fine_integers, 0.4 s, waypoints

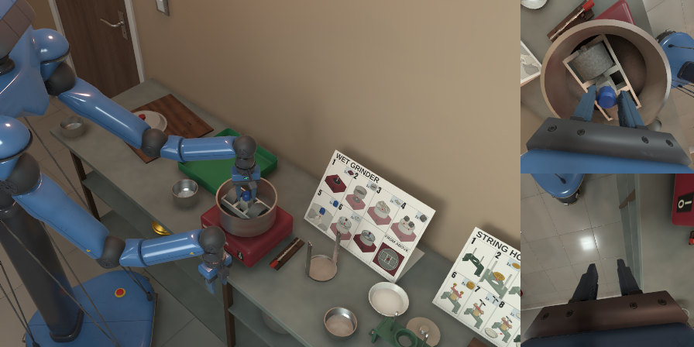R 568 -268 918, 0 0 -100, 73 68 0, 36. L 669 46 988, 0 0 -100, -100 -5 0, 41. Base. Camera 656 -1190 2278, 4 72 -69, 100 -5 0
56769,-26848,91760,12574,28759,-18,3631,66874,4624,98832,22738,-21608,-26,4057,0,0,0

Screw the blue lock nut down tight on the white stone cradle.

56780,-26809,91781,12574,28759,-20,3631,66847,4607,98784,29590,-10393,-21,4056,5,2,-3
